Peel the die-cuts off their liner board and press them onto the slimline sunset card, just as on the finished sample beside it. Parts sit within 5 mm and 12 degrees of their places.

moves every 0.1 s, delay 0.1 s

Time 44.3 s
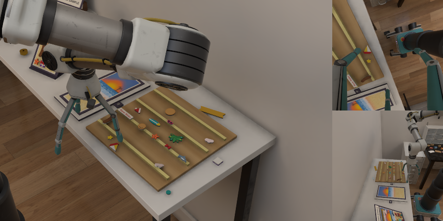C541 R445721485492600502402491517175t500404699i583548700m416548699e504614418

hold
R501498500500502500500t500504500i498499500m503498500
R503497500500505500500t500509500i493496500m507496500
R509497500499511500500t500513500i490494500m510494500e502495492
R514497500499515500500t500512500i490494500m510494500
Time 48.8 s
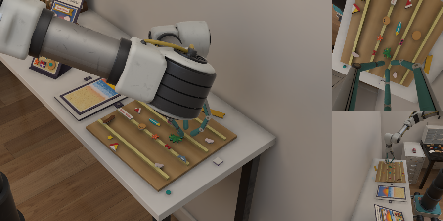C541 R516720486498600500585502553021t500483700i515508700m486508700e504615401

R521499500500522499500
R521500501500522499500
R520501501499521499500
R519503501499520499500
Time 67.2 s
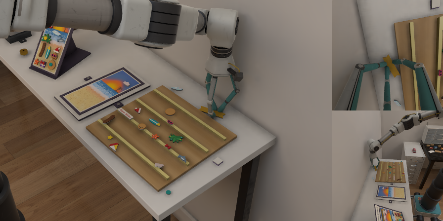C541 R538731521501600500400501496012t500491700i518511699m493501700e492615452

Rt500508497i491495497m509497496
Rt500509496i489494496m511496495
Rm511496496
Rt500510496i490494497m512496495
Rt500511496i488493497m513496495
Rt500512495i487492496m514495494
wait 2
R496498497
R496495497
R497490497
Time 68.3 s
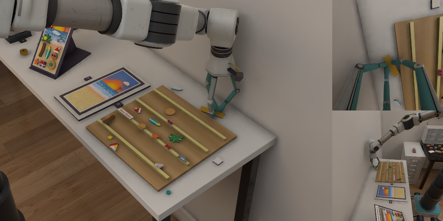C541 R538731521500600500400500496009t500492699i518510699m495499698e493615451

R497485500t500510497i488493497m512497496
R492481504500501500500t500508498i490494497m510498497
R484479509500502500500t500507498i490494497
R468481518500505500500e505487499
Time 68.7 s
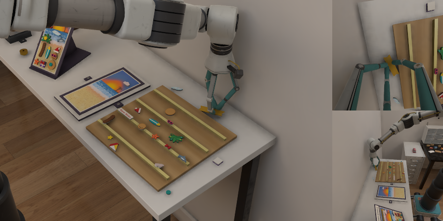C541 R537727521500600500400500496008t500494699i517511699m495501699e495612449

R455484526500507500500t500505498i493494497m506497497e501489505
R443488533500509500500t500504499i495495498m504497498e496492513
R437492536500510500500
R435495537500511500500
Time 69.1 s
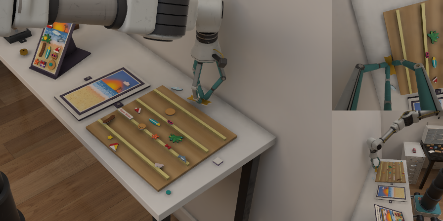C541 R523722529500600500400500504008t500493699i516511699m497502699e495609451

R434497538500511500500
R434498538500511500500e480506528
R434498539500511500500e477504531
R434499538500511500500e474506532
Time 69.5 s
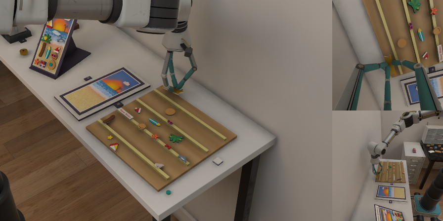C541 R503721541501600500401501516008t500493699i516511699m497502699e490610460

R435500537500511500500e472505532
R436502537501510500500
R439503535501510500500
R450505529501508500500
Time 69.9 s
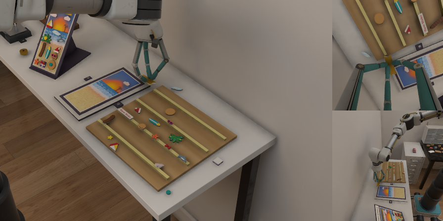C541 R483722553501600500404501528008t500493699i516511699m497502699e480613470

R464505521500506500500
R479504511
R490502505
hold
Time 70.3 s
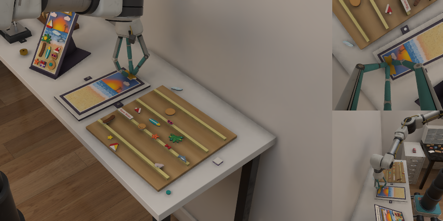C541 R471724560500600500406500534008t500493699i516511699m497502699e474615475

hold
hold
R498502499504493501500
R499504498508487501500
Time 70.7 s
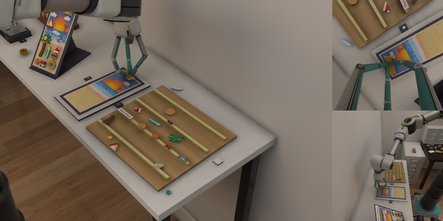C541 R471724560500600500406500534008t500493699i516511699m497502699e474615475

R500506497512481502500
R500506497513480502500e522503476
R499506498510485501500
R498506500
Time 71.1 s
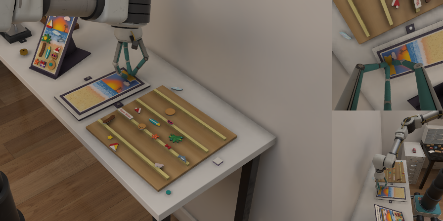C541 R471726560497599512401496515008t500493699i516511699m497502699e481616467

hold
R498503501m504498498
Rt500500499i497497499m499501499
Rt500491500i501499500m490506501
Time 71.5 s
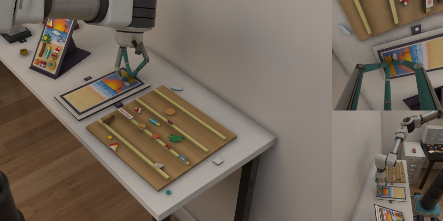C541 R471727561497599515401495510008t500493699i516511699m496502699e481617467

Rt500485500i503500500m485509501
Rt500486501i504501501m486508502
Ri505502501m492505500
Rt500498500i502501501
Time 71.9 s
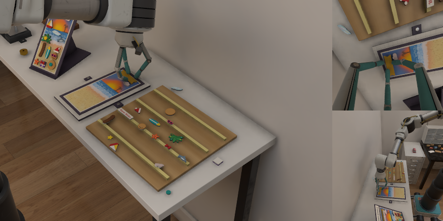C541 R471728561497599515401495510031t500478700i519511699m482511700e481617467

hold
hold
R498497500
R498494500
R499491500i501501500
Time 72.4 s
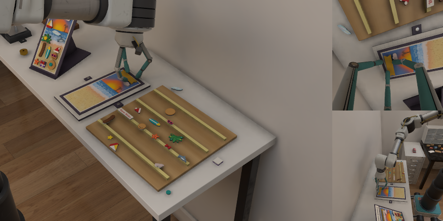C541 R471727561497599515401495510033t500477700i520511700m480512699e481616467

R499489500
R499491500i500500499
hold
hold
